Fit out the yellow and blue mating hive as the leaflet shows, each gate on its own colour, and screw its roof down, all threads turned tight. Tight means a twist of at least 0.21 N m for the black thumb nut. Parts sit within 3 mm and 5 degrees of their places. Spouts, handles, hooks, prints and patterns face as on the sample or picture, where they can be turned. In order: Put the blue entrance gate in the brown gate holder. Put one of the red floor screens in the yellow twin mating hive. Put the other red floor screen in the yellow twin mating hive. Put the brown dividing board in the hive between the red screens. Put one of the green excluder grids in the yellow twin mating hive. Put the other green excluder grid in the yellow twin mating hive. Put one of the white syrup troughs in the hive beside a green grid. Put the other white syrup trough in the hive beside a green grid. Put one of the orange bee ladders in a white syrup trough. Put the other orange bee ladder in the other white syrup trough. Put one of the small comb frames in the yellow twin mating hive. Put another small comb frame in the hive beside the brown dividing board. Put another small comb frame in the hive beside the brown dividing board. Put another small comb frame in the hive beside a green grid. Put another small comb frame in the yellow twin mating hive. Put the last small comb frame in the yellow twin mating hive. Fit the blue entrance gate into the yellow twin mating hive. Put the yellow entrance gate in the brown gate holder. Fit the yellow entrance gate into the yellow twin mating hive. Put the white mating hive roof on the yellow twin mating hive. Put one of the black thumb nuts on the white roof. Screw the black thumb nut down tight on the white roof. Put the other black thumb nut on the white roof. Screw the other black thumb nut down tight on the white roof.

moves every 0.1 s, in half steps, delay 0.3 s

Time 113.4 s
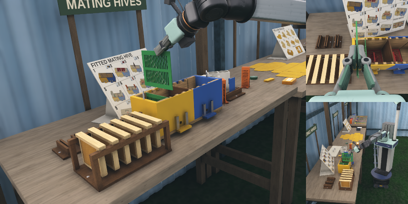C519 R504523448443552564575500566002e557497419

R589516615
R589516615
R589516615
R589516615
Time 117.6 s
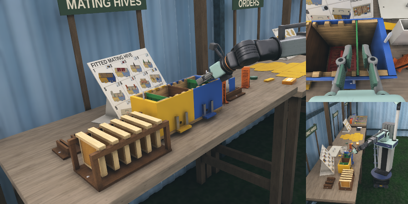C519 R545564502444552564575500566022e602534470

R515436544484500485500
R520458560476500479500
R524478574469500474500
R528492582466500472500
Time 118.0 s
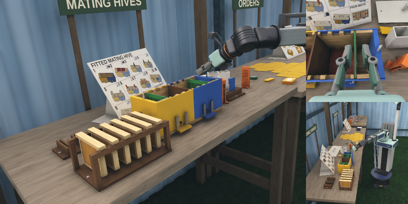C519 R546553505446556562575500566022e601524472

R530502586467500470500
R531514589466498469500
R529526590464498468500
R531536591464500468500
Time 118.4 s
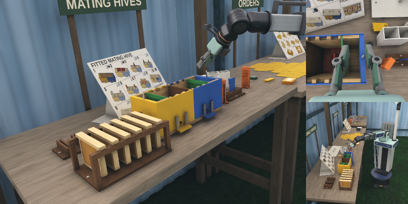C519 R550550517455573551575500566034e600512486

R531542591464500468500
R532544590464500468500
R532546590464500468500
R532546590464500468500
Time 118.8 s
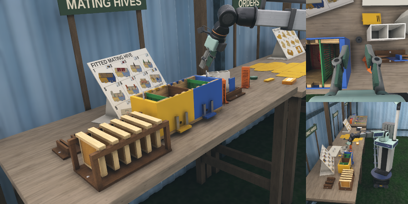C519 R555554532470589534575500566034e597507507

R531544589464500468500
R526536578468500473500
R520528560474500478500
R514518538484500485500
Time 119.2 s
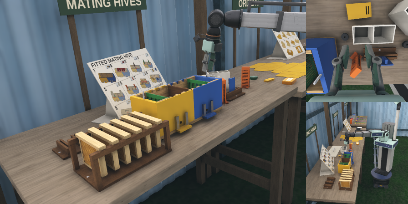C519 R560562547487598515575500567034e592509530

hold
hold
R502500501
hold
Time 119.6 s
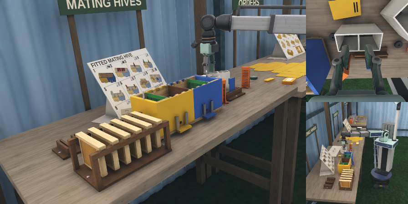C519 R563566557500600500574500567034e587512549

hold
R500514500
R500530500
R500548500
R500554500
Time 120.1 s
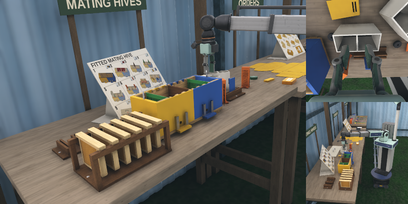C519 R564566557500600500575500567034e587512549

R500548500500502500500
R500536500
R500522500
hold
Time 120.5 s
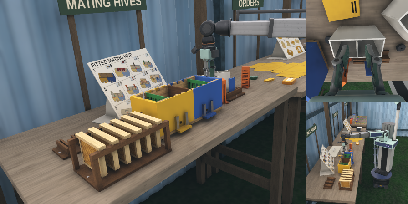C519 R564574557500600500575500567034e587518549

hold
R500500500500500500466
hold
hold
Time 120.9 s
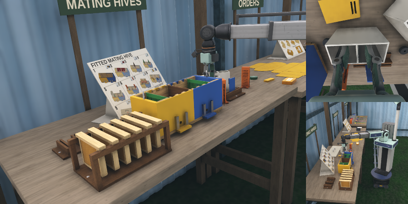C519 R564578557500600500575500566034e587522549

hold
hold
hold
hold
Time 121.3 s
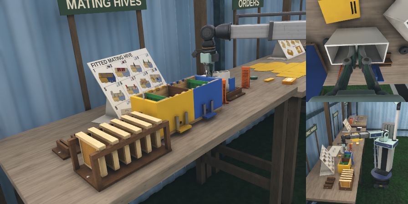C519 R564578557500600500575500566003e587522549

hold
R501484498
R500464497
R491430488500506500500
R483404477500510500500
R472384464500518500500
R465378453500522500500
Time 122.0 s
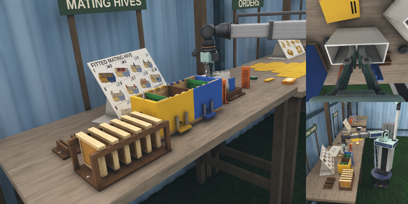C519 R564576557500600500575500566003e587520549

R460376450500524500500
R457378445500526500500
R450388437500530500500
R441402425499536502500
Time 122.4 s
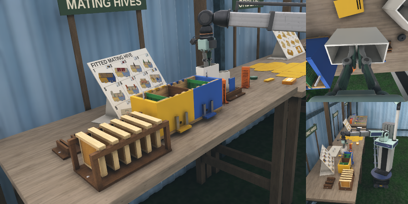C519 R560558552500600500580500559003e583505544

R432424414499542502500
R426442406500546500500
R424460402500546500500
R422470401500548500500
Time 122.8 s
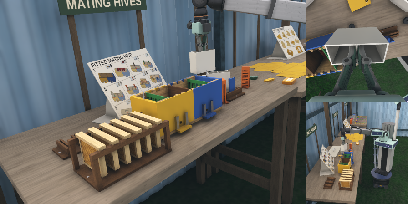C519 R551537540500600500591500542003e573485533

R423482399499548502500
R423490399499548502500
R422496398499548502500
R422498401498548499500
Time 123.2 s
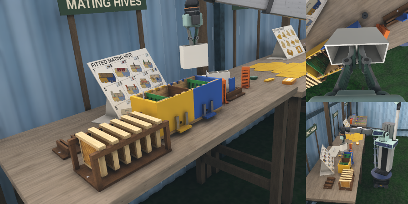C519 R539531526500600500598500520003e563481522

R422498401498548499500
R422500401500548500500
R422500401499548502500
R422500401499548502500
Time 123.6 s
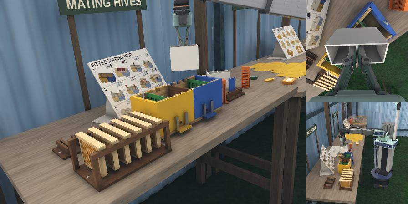C519 R527530509500600500600500492003e551479507

R422500401499548502500
R421500400500548500500
R423500399500548500500
R423500399500548500500
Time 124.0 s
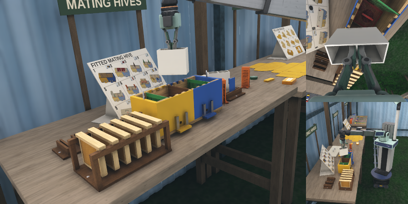C519 R514530493500600500594500465003e538479493

R427500407500546500500
R436500416499540502500
R452504441499530502500
R472508461497518500500
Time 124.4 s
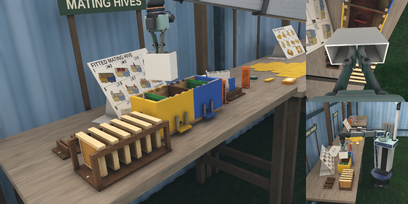C519 R499530474500600500578500438003e522479474

R486508482498510499500
hold
hold
hold
